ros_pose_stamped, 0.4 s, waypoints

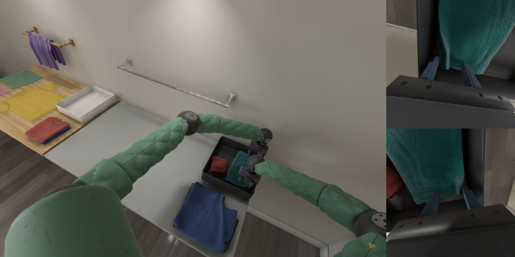R 801 29 65, 0 0 -100, 31 -95 0, 54. L 1014 98 65, 0 0 -100, -31 95 0, 54. Base. Camera 158 -67 1011, 55 46 -70, 70 -71 9
right_pose: {position: {x: 0.8009, y: 0.0289, z: 0.0649}, orientation: {x: -0.988, y: -0.156, z: -0.001, w: 0.001}}
right_gripper: {position: 0.0542}
left_pose: {position: {x: 1.0135, y: 0.0977, z: 0.0652}, orientation: {x: 0.155, y: -0.988, z: 0.000, w: 0.002}}
left_gripper: {position: 0.0541}
base: {forward: 0.0000, left: 0.0000, turn_left: 0.000}

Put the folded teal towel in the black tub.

right_pose: {position: {x: 0.7938, y: 0.0250, z: 0.1462}, orientation: {x: -0.988, y: -0.156, z: -0.001, w: 0.001}}
left_pose: {position: {x: 1.0078, y: 0.0963, z: 0.1464}, orientation: {x: 0.156, y: -0.988, z: 0.001, w: -0.001}}
base: {forward: 0.0001, left: -0.0002, turn_left: 0.000}
